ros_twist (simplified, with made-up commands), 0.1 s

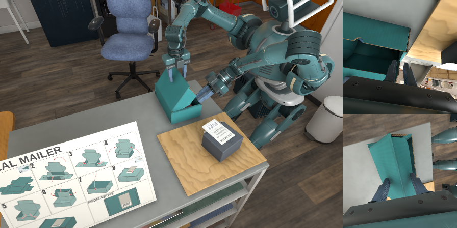R 513 -79 166, -8 1 -100, -100 3 8, 55. L 459 39 113, 79 -4 -61, 6 100 1, 19. Base. Camera 874 643 757, -29 -63 -72, -91 41 0

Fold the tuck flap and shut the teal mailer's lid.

right_twist: {linear: {x: 0.000, y: 0.000, z: 0.000}, angular: {x: 0.00, y: 0.00, z: 0.00}}
right_gripper: {position: 0.055}
left_twist: {linear: {x: -0.009, y: 0.139, z: 0.019}, angular: {x: 0.09, y: 0.05, z: -0.70}}
left_gripper: {position: 0.019}
cmd_vel: {linear: {x: 0.000, y: 0.000}, angular: {z: 0.00}}
